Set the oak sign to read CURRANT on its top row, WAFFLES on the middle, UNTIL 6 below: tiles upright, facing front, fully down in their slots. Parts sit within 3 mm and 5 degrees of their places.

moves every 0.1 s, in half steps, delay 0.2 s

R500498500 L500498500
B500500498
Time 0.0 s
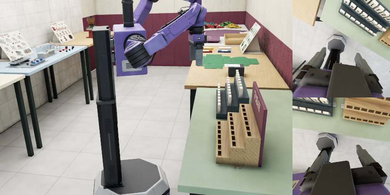C520 R555582591500600500510500401094e489561552 L569567683500600500511500401094e512505744

B500500494
B500500487
B500500480
B500500473
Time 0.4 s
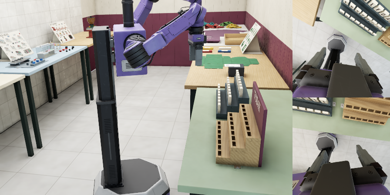C520 R553582590500600500509500400094e487561552 L569567681500600500509500400094e513505743

R498496500 B500500467
R498496500 B500500461
B500500456
B500500450
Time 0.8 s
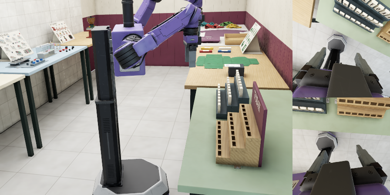C520 R544582582500600500500500400094e475561550 L568567671500600500500500400094e518505739

R498498500 L498498498 B500500444
B500500439
B500500435
B500500430
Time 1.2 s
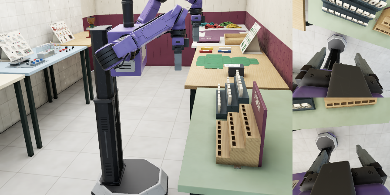C520 R530582572500600500486500401094e460561550 L565567657500600500487500401094e524505732

B500500426
B500500423
R498496500 B500500420
B500500417
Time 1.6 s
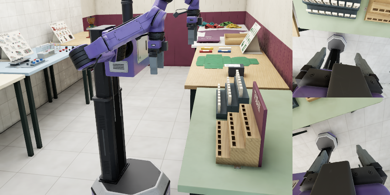C520 R502582559500600500464500407094e426561555 L556567634500600500464500407094e534505715

B500500414
B500500412
B500500411
B500500411
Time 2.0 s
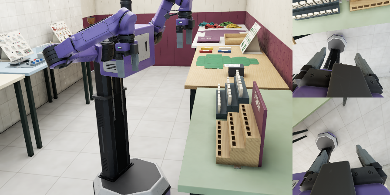C520 R470582553500600500442500418094e395561568 L541567613500600500442500418094e539505696

B500500411
B500500411
B500500411
B500500412
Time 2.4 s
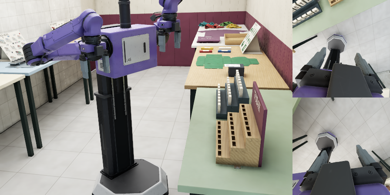C520 R441582555500600500425500433094e374561583 L523567597500600500425500433094e540505681

B500500414
B500500417
B500500419
B500500422
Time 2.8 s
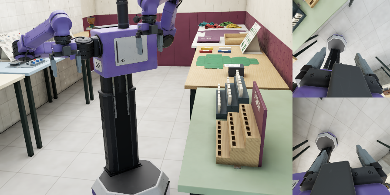C520 R409582565500600500411500454094e351561609 L499567584500600500411500454094e537505662

B500500426
B500500430
R502498500 B500500435
B500500439
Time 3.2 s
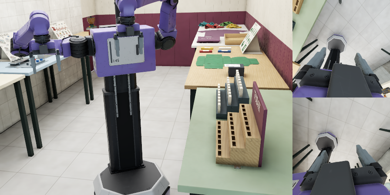C520 R384582579500600500403500475094e337561636 L477567579500600500403500475094e530505646

B500500444
B500500450
B500500456
B500500462
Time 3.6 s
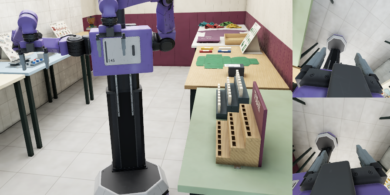C520 R366582596500600500400500494094e330561664 L456567578500600500400500493094e521505632

R502496498 B500500467
B500500474
L502498498 B500500480
R502498498 B500500487
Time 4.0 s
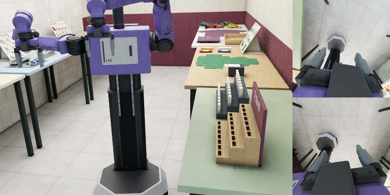C520 R358582606500600500400500503094e329561677 L446567579500600500400500503094e515505627

L504498499 B500500493
R502498498 B503500498
B511500500
B521500501
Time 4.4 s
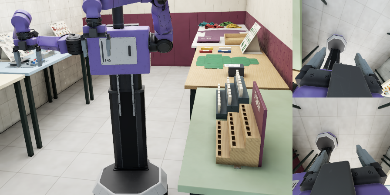C520 R356582609500600500400500506094e328561680 L444567580500600500400500506094e514505625

B531500501
B540500501
B548500500
B556500500
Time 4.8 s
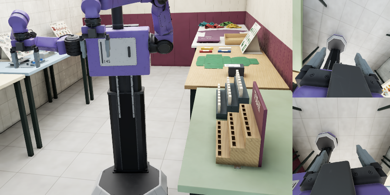C520 R355582597500600500400500506094e328561668 L443567568500600500400500506094e513505614

B562500500
B567500500
B570500500
B572500500
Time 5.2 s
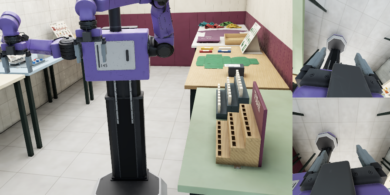C520 R354582572500600500400500506094e326561643 L442567543500600500400500506094e512505589

B572500500
B571500500
B568500500
B564500500
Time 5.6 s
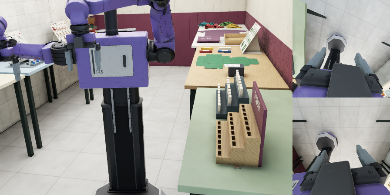C520 R352582542500600500400500506094e324561613 L440567513500600500400500506094e510505559

B558500500
B552500500
B544500500
B535500500
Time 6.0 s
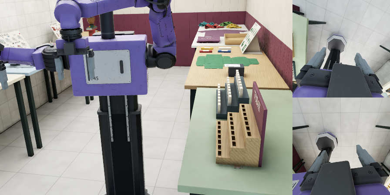C520 R351582519500600500400500506094e323561593 L439567490500600501400500506094e509505539

B525500500
B515500500
hold
B501500506
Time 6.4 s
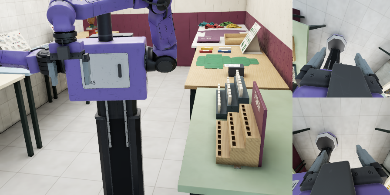C520 R350582505500600500400500506094e322561577 L438567476500600501400500506094e508505523

B499500515
B499500527
R503498494 B500500537
L505498497 B500500546
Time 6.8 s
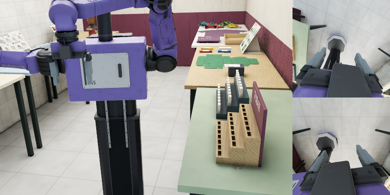C520 R353582502500600500400500502094e322561572 L441567477500600500400500502094e510505525

B500500554
R502496500 B500500562
R502496500 B500500569
B500500574
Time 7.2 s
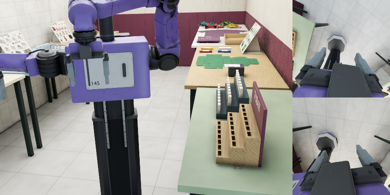C520 R366582487500600500401500487094e325561551 L458567475500600500401500487094e518505533

B500500578
B500500582
R502496500 L502498500 B500500584
B500500585
